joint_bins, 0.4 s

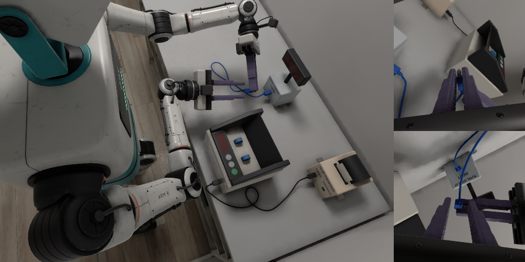R joints 37 -9 -86 84 -43 -93 120, 506 107 124, 98 -7 -20, 17 82 54, 34. L joints 46 21 -20 60 91 -94 158, 551 101 136, -7 -87 -48, -56 -36 74, 12. Torso joints 349. Base. Camera 200 -292 797, 16 38 -91, 97 -25 6

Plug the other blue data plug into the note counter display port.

132 128 132 119 131 137 131 55 128 128 128 129 128 128 129 0 127 128 128 128
